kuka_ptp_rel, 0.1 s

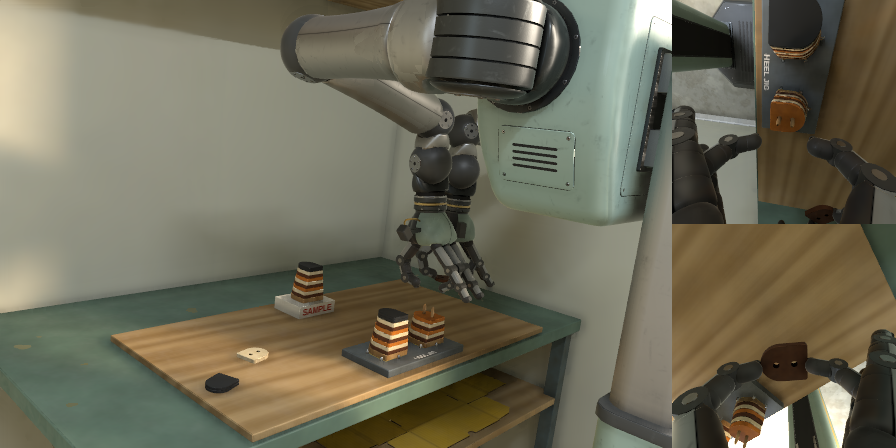R joints 95 56 -118 117 -68 -8 -85, 429 -289 105, 0 1 -100, -58 -81 0, 42, tips 0 -31 129, 23 94 137, 0 29 131, -23 91 139. L joints 92 -6 -107 99 -68 5 15, 347 -116 128, -11 -4 -99, 99 0 -11, 44, tips 0 32 129, 23 -95 136, 0 -30 131, -23 -91 139. Torso joints 808. Base. Camera -311 822 444, 69 -70 -18, -70 -71 10

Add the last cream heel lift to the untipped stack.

R: PTP_REL {A1 -0.34, A2 -1.24, A3 0.65, A4 1.55, A5 -0.41, A6 -0.71, A7 6.54}
R: GRIP(27.3)
R: SET_thumb({thumb_x 0.0, thumb_y 1.0, thumb_z -1.0})
R: SET_index({index_x 0.0, index_y -0.8, index_z 1.4})
R: SET_middle({middle_x 0.0, middle_y -2.0, middle_z -1.0})
R: SET_ring({ring_x 0.0, ring_y -0.8, ring_z 1.6})
L: PTP_REL {A1 0.44, A2 2.15, A3 0.15, A4 1.48, A5 -0.17, A6 0.05, A7 -0.24}
L: GRIP(43.5)
L: SET_index({index_x 0.0, index_y -1.5, index_z -1.4})
L: SET_ring({ring_x 0.0, ring_y -1.0, ring_z -1.0})
